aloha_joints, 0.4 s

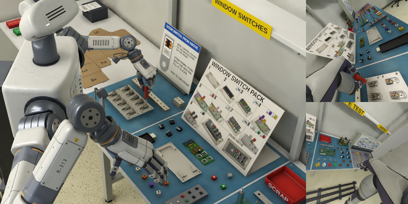R joints 16 88 38 124 98 -106 34, 349 -394 546, 0 0 -100, 100 0 0, 96, tips 15 -12 123, 21 106 124, 4 106 125, -13 107 122, -28 104 102. L joints -46 49 39 104 94 -59 -59, 317 494 114, 5 -4 -100, -81 58 -6, 4, tips 15 -32 124, 16 -59 125, 7 -45 63, -10 -42 56, -22 -42 51. Torso joints 829. Base. Camera 423 -1174 1392, -4 78 -63, 100 5 0
[-0.798, 0.848, 0.679, 1.822, 1.636, -1.037, -1.032, 0.05, 0.015, -0.032, 0.124, 0.016, -0.059, 0.125, 0.007, -0.045, 0.063, -0.010, -0.042, 0.056, -0.022, -0.042, 0.051, 0.279, 1.528, 0.668, 2.167, 1.710, -1.841, 0.594, 1.00, 0.015, -0.012, 0.123, 0.021, 0.106, 0.124, 0.004, 0.106, 0.125, -0.013, 0.107, 0.122, -0.028, 0.104, 0.102, 0.829, 0.000, 0.000, 0.000]

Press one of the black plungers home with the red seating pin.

[-0.779, 0.835, 0.641, 1.799, 1.627, -1.018, -1.059, 0.00, 0.018, -0.058, 0.113, 0.021, -0.034, 0.113, 0.007, -0.044, 0.063, -0.010, -0.042, 0.056, -0.022, -0.042, 0.051, 0.279, 1.527, 0.669, 2.167, 1.709, -1.842, 0.594, 1.00, 0.015, -0.012, 0.123, 0.021, 0.106, 0.124, 0.004, 0.106, 0.125, -0.013, 0.107, 0.122, -0.028, 0.104, 0.102, 0.829, 0.000, 0.000, 0.000]
